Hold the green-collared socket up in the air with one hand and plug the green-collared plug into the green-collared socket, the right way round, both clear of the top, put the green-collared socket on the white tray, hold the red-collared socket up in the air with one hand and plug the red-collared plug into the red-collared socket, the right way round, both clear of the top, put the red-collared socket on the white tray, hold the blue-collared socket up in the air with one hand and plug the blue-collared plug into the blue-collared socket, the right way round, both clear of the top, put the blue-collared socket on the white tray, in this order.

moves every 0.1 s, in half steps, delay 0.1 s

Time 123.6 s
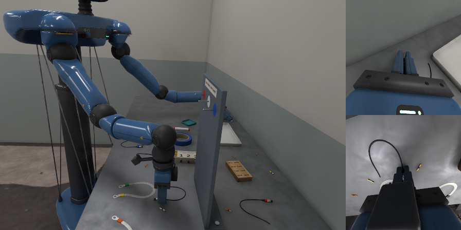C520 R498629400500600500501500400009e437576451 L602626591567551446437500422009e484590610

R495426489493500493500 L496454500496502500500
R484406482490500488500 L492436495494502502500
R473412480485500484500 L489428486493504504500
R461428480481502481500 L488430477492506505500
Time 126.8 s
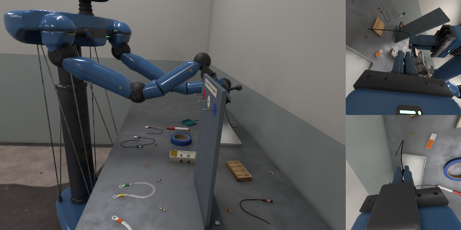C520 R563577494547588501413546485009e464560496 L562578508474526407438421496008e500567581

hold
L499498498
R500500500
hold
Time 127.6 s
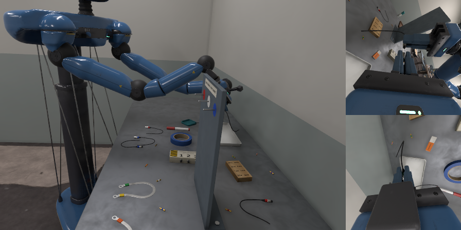C520 R564579492546589500412545485009e464559496 L562578506473526407438422496008e500566580

hold
hold
hold
L501496494502498482500
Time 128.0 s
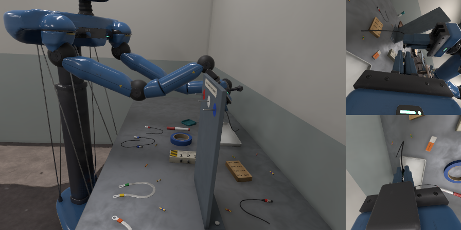C520 R564579492546589500412545485009e464559496 L562578506473526407438422496008e500566580

L503494491504498462500
L500494488505498456500
L498494489506498458500
L498498489503498475500
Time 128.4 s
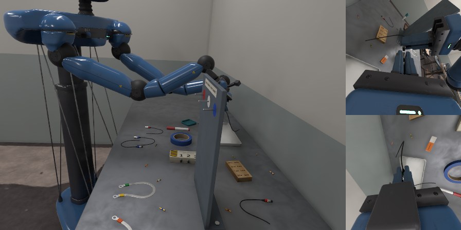C520 R564579492546589500412545485009e464559496 L563577504485536408417444492008e496572579

L500498493500500493500
L501500494
hold
L500500496
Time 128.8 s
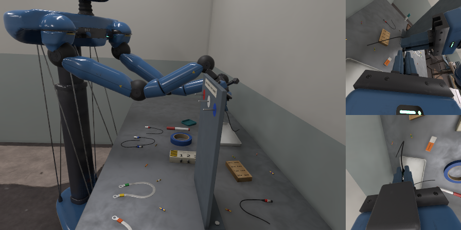C520 R564579492546589500412545485009e464559496 L563577503486537408416447492008e496572578

L498498497
L499498498
L501498497
R498500501
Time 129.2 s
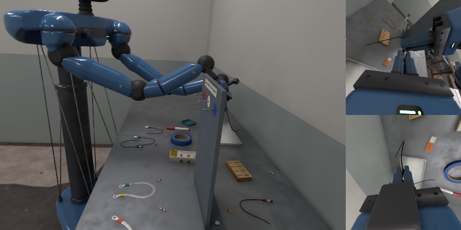C520 R564578492546589500412545485009e464559496 L563577502485537408416447492008e496572578

L502500499
L501500497
R498500501501498502500
L500498493
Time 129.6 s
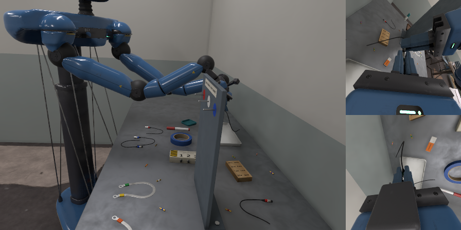C520 R564579492546589500412545485009e464559496 L563577502485537408416447492008e496572578

L501496490
L502496492
hold
L500498496499498498500
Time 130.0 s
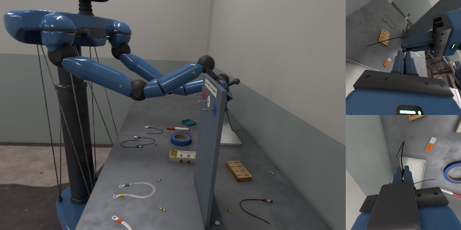C520 R564579491546589500412545485009e464559495 L563577501485537408416447492008e496571577

hold
hold
hold
L502498492498500511500
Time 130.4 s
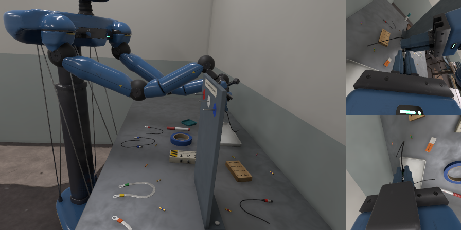C520 R564579491545589500412545485009e464559495 L563577501486537408416447492008e496572577

L504498488496500519500
L504498488497500514500
L502498489498498501500
L500496488502496477500
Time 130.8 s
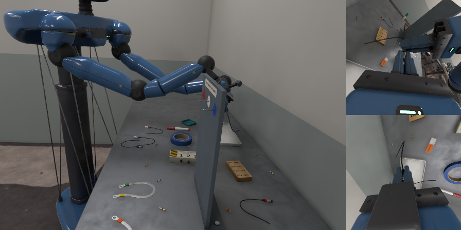C520 R564579491546589500412545485009e464559495 L563577500481535408421439493008e498568577

L499494487504496459500
L499494487502496470500
L500496486
L502498489497500509500
